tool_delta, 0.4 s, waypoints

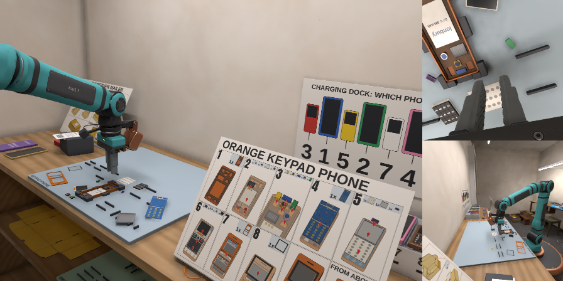R -312 434 1080, 1 100 0, -68 0 73, 19. Base. Camera 496, 1 28 96, 100 -5 0

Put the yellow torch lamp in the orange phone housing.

R433650506499500561500
